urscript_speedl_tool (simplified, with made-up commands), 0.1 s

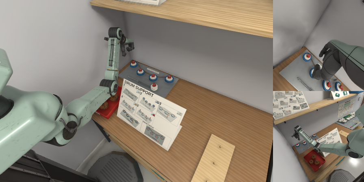R -139 619 939, 0 100 0, 44 0 90, 21, tips 22 28 128, 22 84 131, 8 52 89, -13 49 80. Base. Camera 855, -8 76 65, 99 10 0

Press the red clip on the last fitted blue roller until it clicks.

halt
